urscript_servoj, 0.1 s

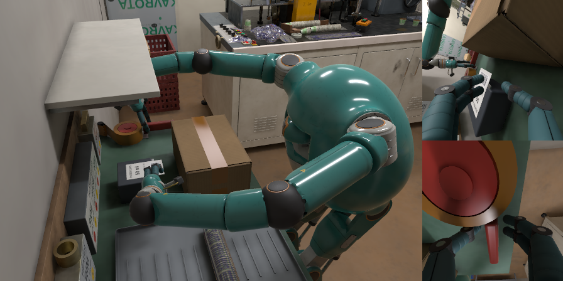R joints 103 57 -77 43 98 -101 98, 600 -382 38, -25 0 -97, 0 -100 0, 37, tips 0 -29 145, 12 26 147, -12 26 147. L joints 103 51 -87 61 -14 68 106, 587 33 91, -21 -88 -42, -28 46 -84, 30, tips 0 24 145, 12 -23 146, -12 -23 147. Torso joints 409. Base. Camera 617 787 727, -20 -81 -56, -97 24 0
servoj([1.7973, 1.0017, -1.3502, 0.7455, 1.7129, -1.7681, 1.7170]) # right
rq_move(179) # right
set_thumb([0.000, -0.029, 0.145]) # right
set_index([0.012, 0.026, 0.147]) # right
set_middle([-0.012, 0.026, 0.147]) # right
servoj([1.7898, 0.8952, -1.5132, 1.0711, -0.2390, 1.1798, 1.8509]) # left
rq_move(195) # left
set_thumb([0.000, 0.024, 0.145]) # left
set_index([0.012, -0.023, 0.146]) # left
set_middle([-0.012, -0.023, 0.147]) # left
set_torso([0.409])
set_base([0.000, 0.000, 0.0000])

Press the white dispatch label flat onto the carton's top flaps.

servoj([1.8412, 0.9993, -1.3898, 0.7193, 1.7404, -1.7895, 1.7024]) # right
rq_move(170) # right
set_index([0.012, 0.029, 0.146]) # right
set_middle([-0.012, 0.029, 0.147]) # right
servoj([1.7793, 0.8455, -1.5159, 1.0543, -0.2444, 1.1453, 1.8495]) # left
set_thumb([0.000, 0.024, 0.146]) # left
set_torso([0.410])
set_base([0.000, 0.000, 0.0001])
